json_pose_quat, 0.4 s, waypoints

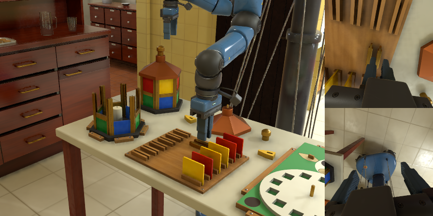R 449 -105 205, 0 0 -100, 0 -100 0, 94. L 145 535 38, 1 0 -100, -36 -93 0, 15. Base. Camera -34 1514 526, 28 -88 -38, -95 -31 1
{"right": {"position": [0.449, -0.105, 0.205], "rotation": [0.000, 1.000, 0.000, 0.000], "gripper": 0.094}, "left": {"position": [0.145, 0.535, 0.038], "rotation": [0.001, 0.983, -0.185, 0.003], "gripper": 0.015}, "base": [0.000, 0.000, 0.000]}

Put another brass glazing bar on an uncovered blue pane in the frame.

{"left": {"position": [0.145, 0.537, 0.016], "rotation": [-0.001, 0.983, -0.185, -0.004]}}
